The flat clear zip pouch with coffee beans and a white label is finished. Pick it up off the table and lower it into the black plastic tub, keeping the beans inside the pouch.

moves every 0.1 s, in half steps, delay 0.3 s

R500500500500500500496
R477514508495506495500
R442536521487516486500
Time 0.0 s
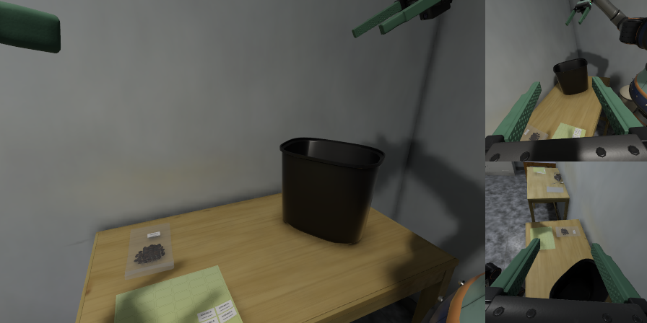C522 R554490387414550492489497599080e639513358 L464498298561517577576513437080e462536213

R420552528483522481500
R415556529483526481500
R415560524483528479500
R414560520485528479500e458466548
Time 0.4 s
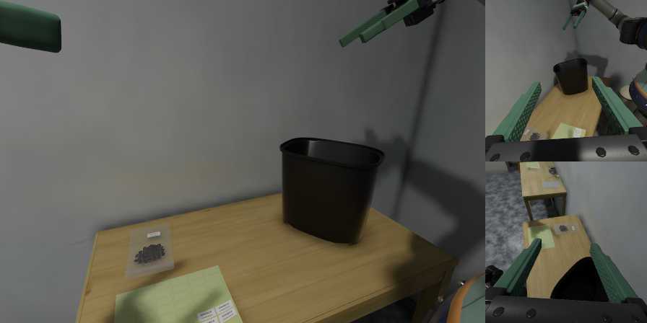C522 R546495390417556495497504600076e638510359 L464498298561517577576513437080e462536213

R413560515486528482500e445476555
R411564513488528482500
R413566507491528481500
R416564504493528481500
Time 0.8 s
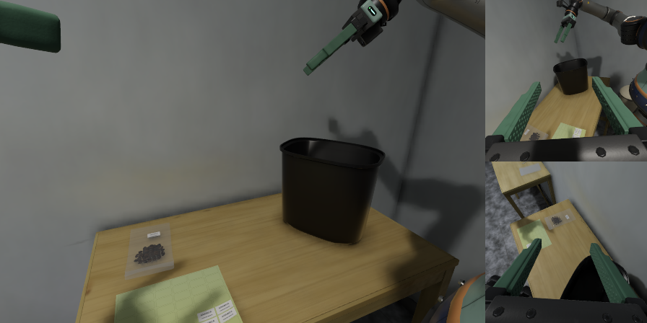C522 R527508395427568503518515597076e631502368 L464498298561517577576513437080e462536213

R416566502492530483500
R416566497494530484500
R419564492498528485500
R420566488500528485500e376548528
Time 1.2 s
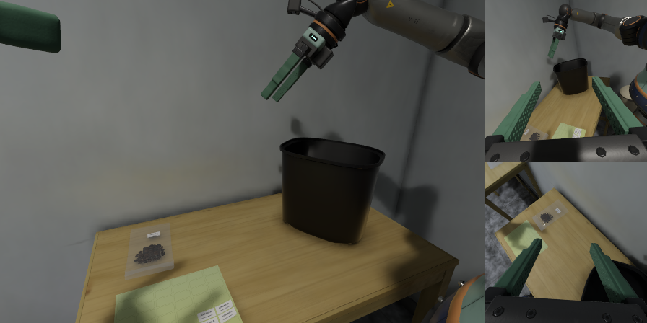C522 R508523396439578512541518590076e614501382 L464498298561517577576513437080e462536213

R421568485500530485500
R424564481501528488500
R424568475501528488500
R425566471503528488500
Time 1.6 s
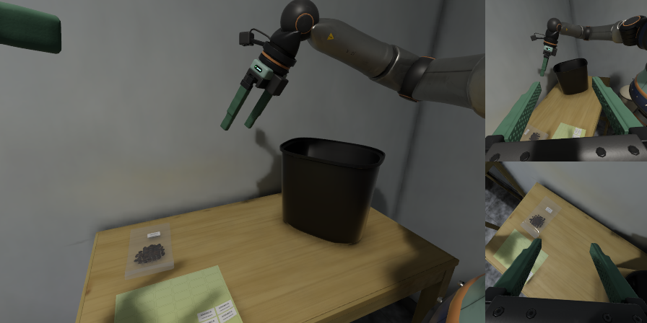C522 R490538395453585522561514578076e587512392 L464498298561517577576513437080e462536213

R426564467505526491500
R427566463506526493500
R431564458507526496500
R430562454507524496500
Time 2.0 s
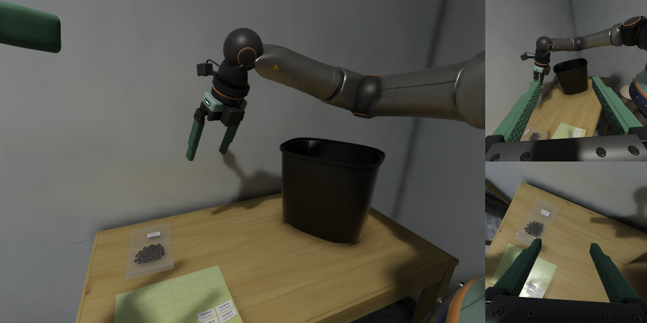C522 R473552389467589532577506563076e561520390 L464498298561517577576513437080e462536213

R431560450509524498500
R432558446508524500500
R435556441508522502500e423510425
R437552437507520504500e429502420
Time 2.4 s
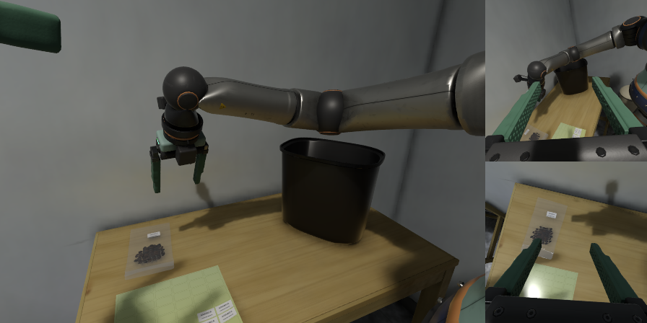C522 R455568378478587543589500545076e534527376 L464498298561517577576513437080e462536213

R453536452507514506500e451502439
R479516480
hold
hold
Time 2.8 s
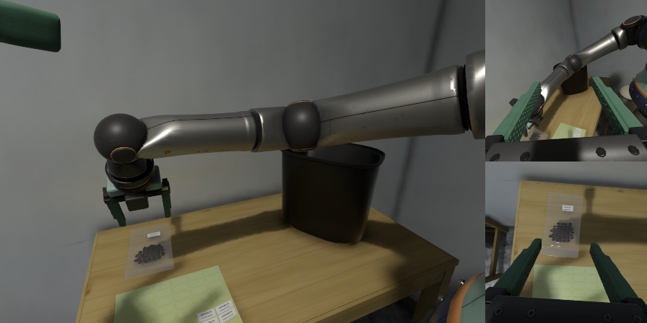C522 R443578366484585551595499532076e521529363 L464498298561517577576513437080e462535213

R500506500498500499500
R501542502
R501578504
R500592506
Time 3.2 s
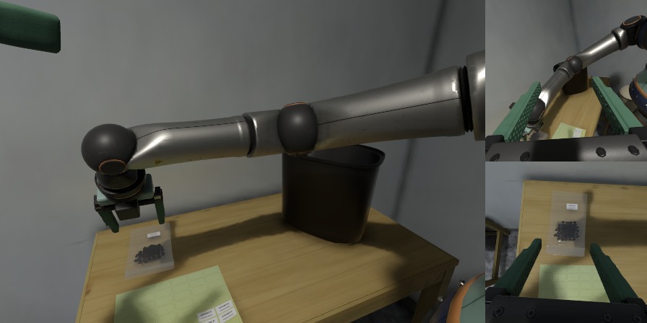C522 R442579365483584551595500531076e519529359 L464498298561517577576513437080e462536213

R501586504
R503570505
R501556502e497508489
R499544502
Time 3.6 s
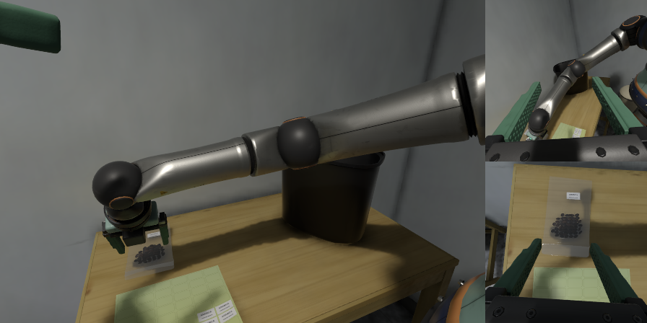C522 R442595366484584551595499531076e519535357 L464498298561517577576513437080e462536213

R499532502
R502528501
R501520502
R499510502
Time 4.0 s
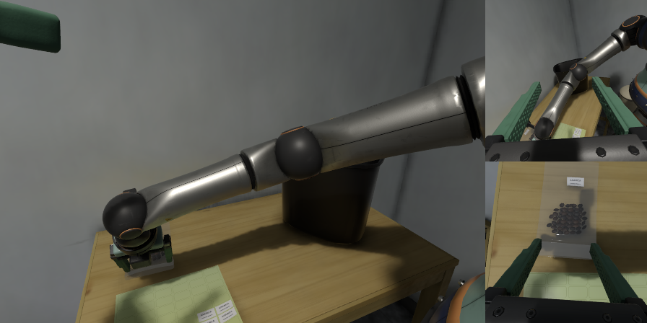C522 R442607367484584551595500531076e519538354 L464498298561517577576513437080e462536213

R502510501
hold
hold
hold
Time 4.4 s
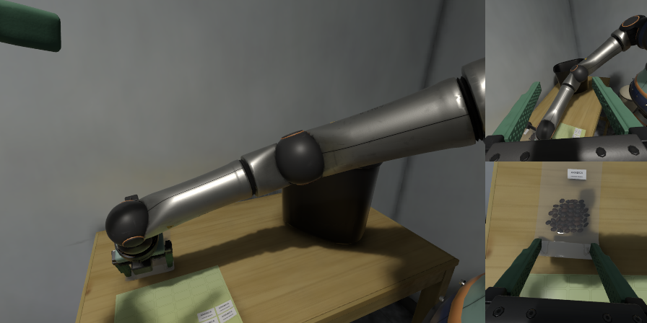C522 R442609367483584551595500531076e519539352 L464498298561517577576513437080e462536213

R502512501498500499490
R502514501498500499490
R502514501498500499490
R502514501498498499490
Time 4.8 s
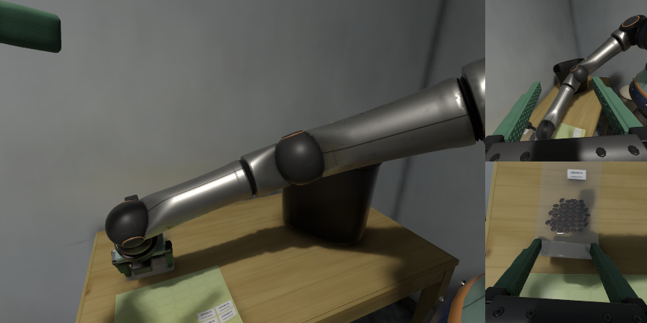C522 R442609367483584552595500531076e519539352 L464498298561517577576513437080e462536213

R502514501498498499490
R504514501499500498490
R504514501499502498490
R504514501498500499490
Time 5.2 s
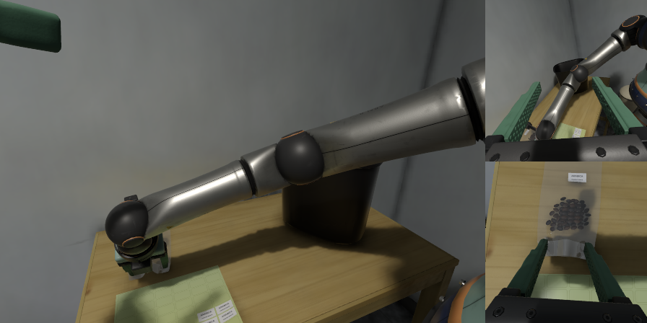C522 R442609367483584551595500532055e519539352 L464498298561517577576513437080e462536213

R504514501498500499490
R504514501499500498490
R504510501499500498490
R504506501499500498490
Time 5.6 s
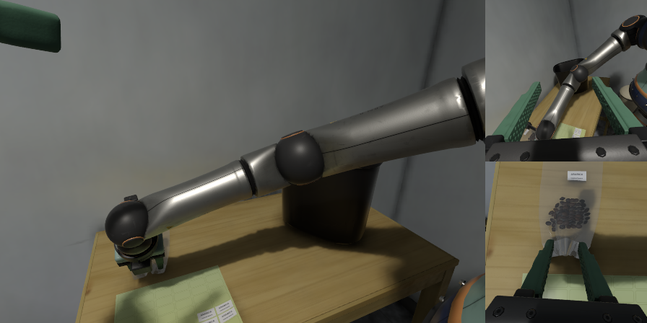C522 R442609367482584552595500532036e519539352 L464498298561517577576513437080e462536213

R504500501498500499490
R504492501498500499491
R505482497496502499492
R503470490494500498495
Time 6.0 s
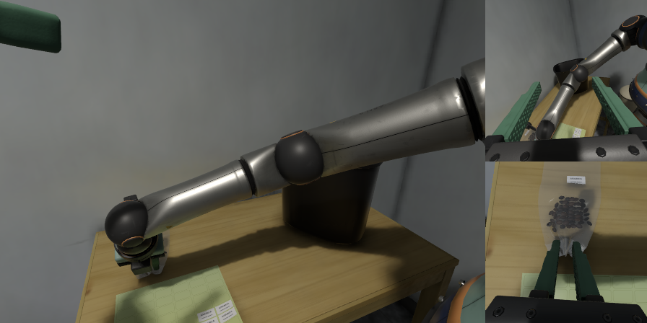C522 R442609367483584551595500532016e519539352 L464498298561517577576513437080e462536213

R506454487492500498500
R511438489490500497500
R520422487490500497500
R528414487491500495500
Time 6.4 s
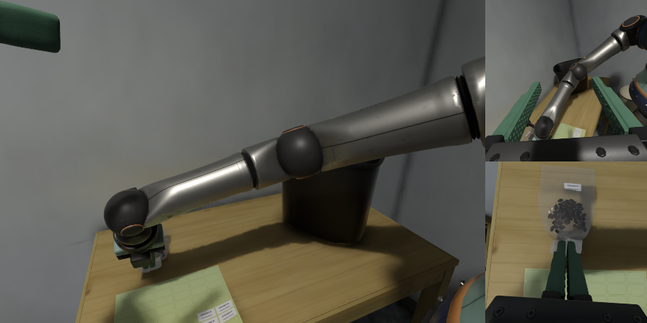C522 R443605366484586549595500532002e520538355 L464498298561517577576513437080e462536213

R534408491493500496500
R537414494
R524446496499500498500
hold
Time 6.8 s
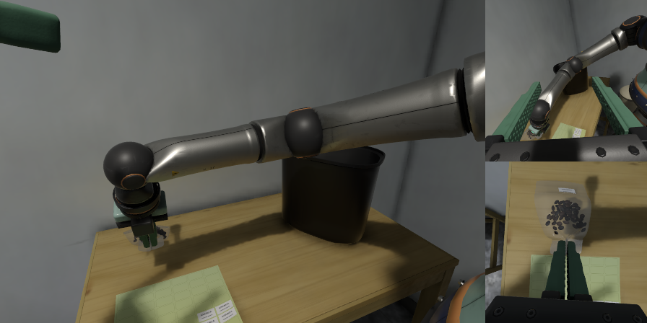C522 R448587363485589542595500532002e522532363 L464498298561517577576513437080e462536213

R502500501
hold
R500500500
hold
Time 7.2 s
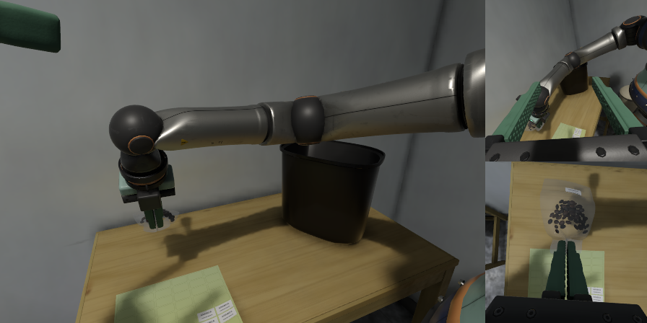C522 R452577362486590541595500532002e525527367 L464498298561517577576513437080e462536213

hold
hold
hold
hold
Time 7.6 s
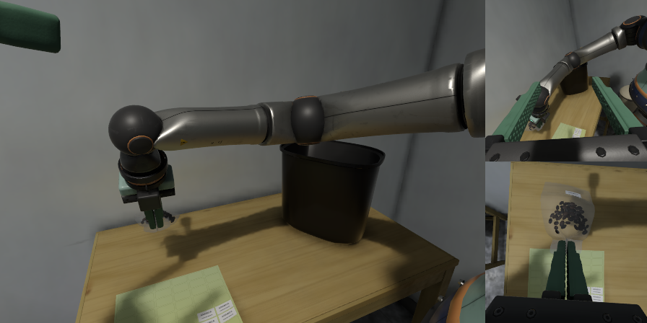C522 R452577362487590541595500532002e525527367 L464498298561517577576513437080e462536213

hold
hold
hold
hold
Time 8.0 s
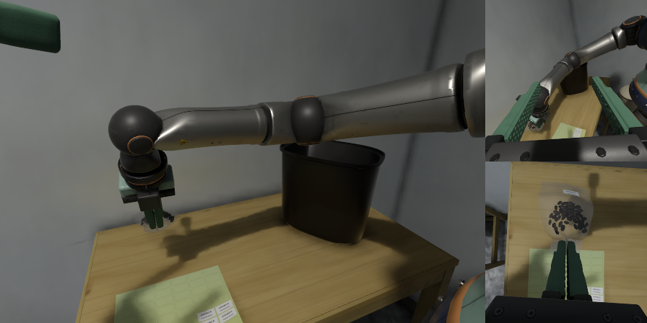C522 R452577362486590541595500532002e525527367 L464498298561517577576513437080e462536213

hold
hold
hold
hold
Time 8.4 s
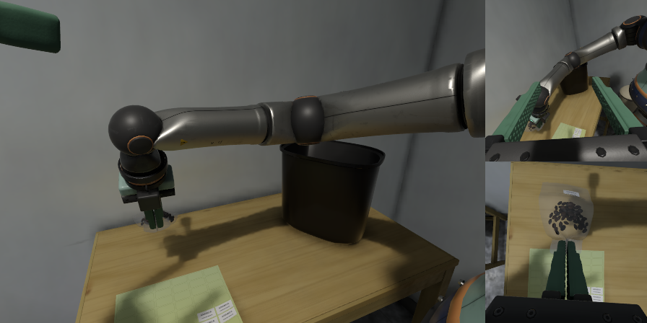C522 R452577362486590541595500532002e525527367 L464498298561517577576513437080e462536213

hold
hold
hold
hold
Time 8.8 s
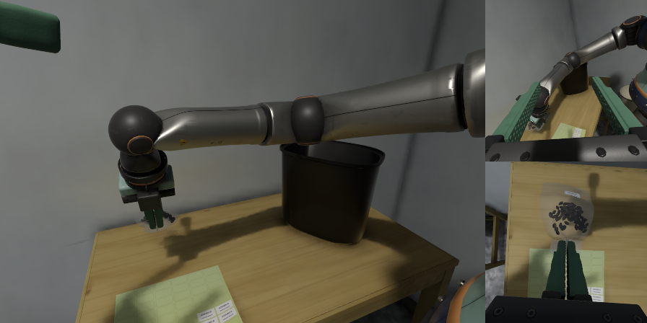C522 R452577362486590541595500532002e525527367 L464498298561517577576513437080e462536213

hold
hold
hold
hold
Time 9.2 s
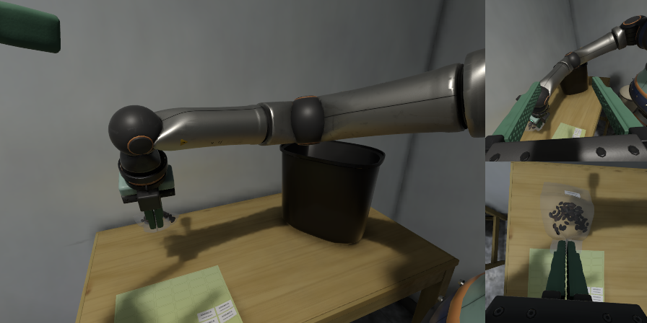C522 R452577362486590541595500532002e525527367 L464498298561517577576513437080e462536213

hold
hold
hold
hold
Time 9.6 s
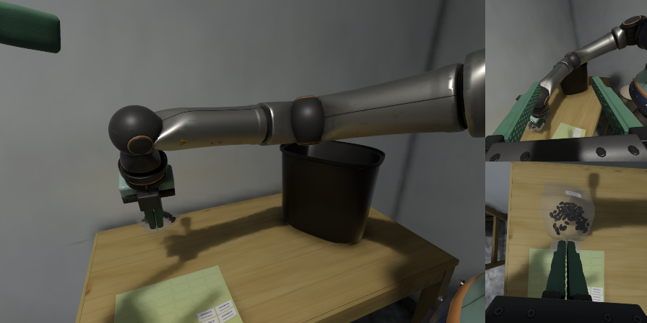C522 R452577362486590541595500532002e525527367 L464498298561517577576513437080e462536213

hold
hold
hold
hold
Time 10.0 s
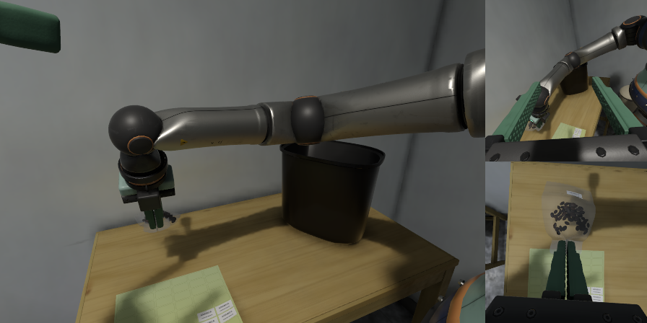C522 R452577362486590541595500532002e525527367 L464498298561517577576513437080e462536213

hold
hold
hold
hold
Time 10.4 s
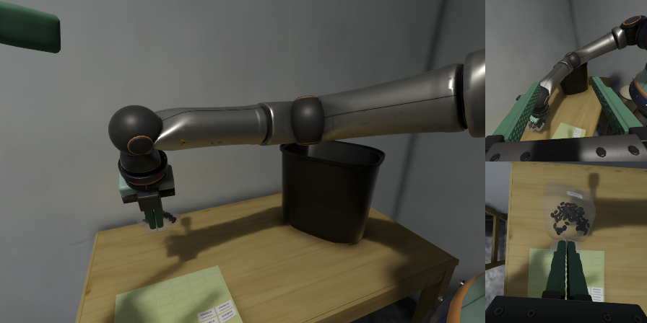C522 R452577362486590541595500532002e525527367 L464498298561517577576513437080e462536213

hold
R535472510500494500500
R569444521500490500500
R580434526499488502500
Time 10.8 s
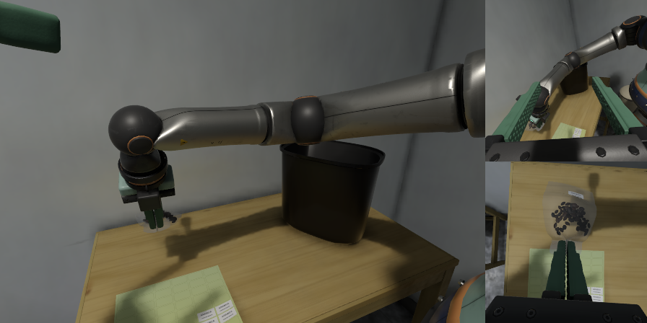C522 R452577362486590541595500532002e525527367 L464498298561517577576513437080e462536213

R580434524500488500500e572464561
R580434524501488498500e572454555
R582434525501488498500e572446547
R582434525499488498500e580444543
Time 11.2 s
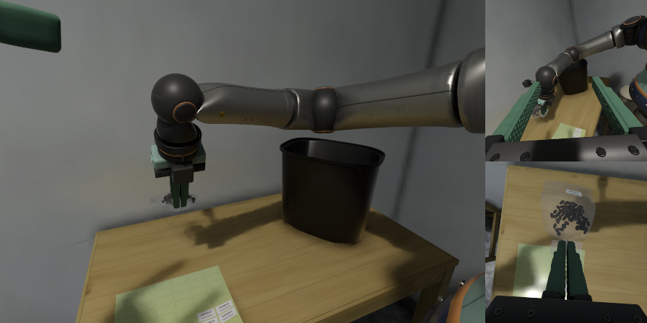C522 R466566366482590540592501539002e535525377 L464498298561517577576513437080e462536213

R581436522499488498500
R581436522501488498500
R582434525501488498500
R582434525499488498500
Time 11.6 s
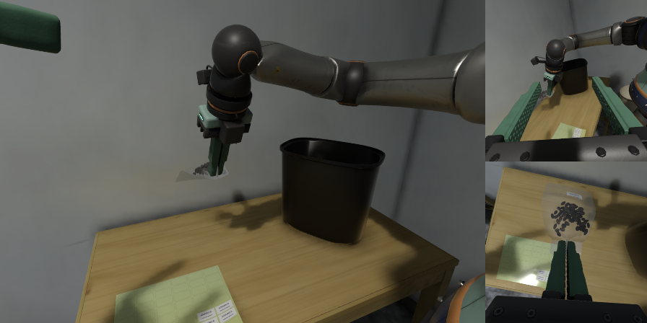C522 R486550372479590538587500549002e555512389 L464498298561517577576513437080e462536213

R582438525498486499500
R586444526499486498500
R591448525499486496500
R591456525497486495500
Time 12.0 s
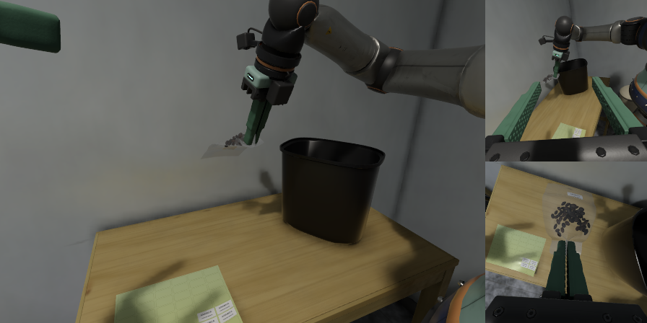C522 R501538376476590536583500556002e569507392 L464498298561517577576513437080e462536213

R594462526495486495500
R596472527493486494500
R600480528494486492500
R600490528492486492500
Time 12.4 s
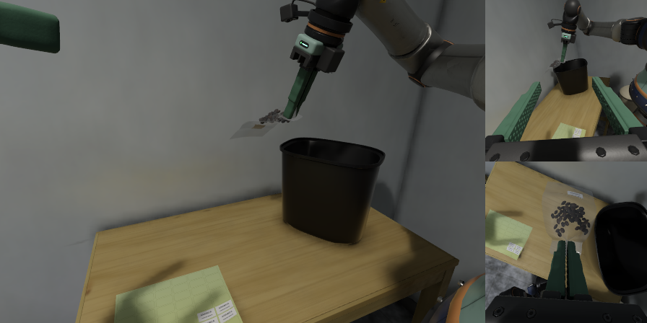C522 R521527382474591531576500565002e592505391 L464498298561517577576513437080e462536213

R602500528491484489500
R600506528491484489500e589494431
R598514527489484487500e588472421
R582538527488486484500e565462429
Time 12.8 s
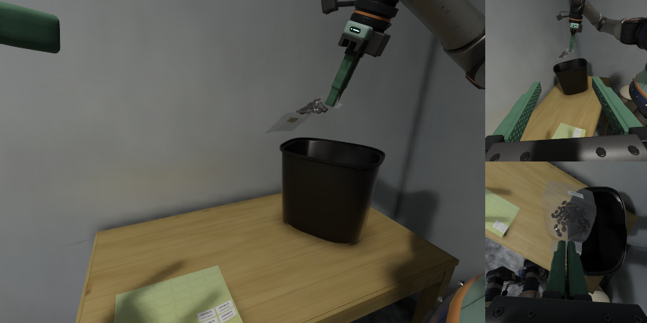C522 R544523388476594523569500573002e615506382 L464498298561517577576513437080e462536213

R560564529485488479500e539456450
R525586523485494479500e503468490
R497598518485498479500
R484602514488500482500
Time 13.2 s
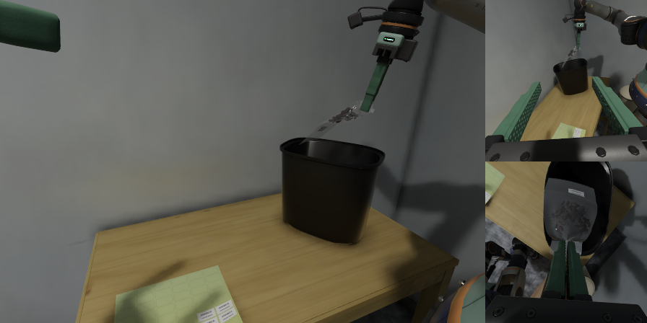C522 R564530394484598512560500580002e633501366 L464498298561517577576513437080e462536213

R485604510490500485500
R490602506493500488500
R493604504496500493500
R493600504497500495500
